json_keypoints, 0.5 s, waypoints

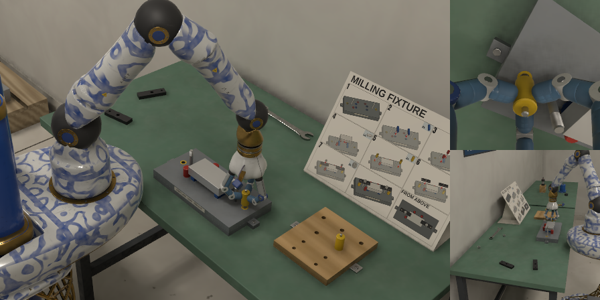R 370 -250 61, 1 1 -100, 0 100 1, 16, tips 0 -16 131, 14 8 131, -14 7 132. Base. Camera -596 -1168 1196, 56 58 -60, 74 -67 4
{"arm": {"points": [369.0, -251.3, 180.9, 369.7, -267.5, 60.7, 369.8, -231.6, 61.2], "thumb": [0.0, -16.3, 131.1], "index": [13.9, 7.8, 131.4], "middle": [-13.7, 7.5, 131.6]}, "base": [0.0, 0.0, 0.000]}

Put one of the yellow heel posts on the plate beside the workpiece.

{"arm": {"points": [369.0, -251.2, 169.1, 369.7, -260.1, 49.0, 369.8, -238.9, 49.2], "thumb": [0.0, -11.5, 128.3], "index": [5.1, 4.5, 126.3], "middle": [-4.9, 3.5, 126.5]}}
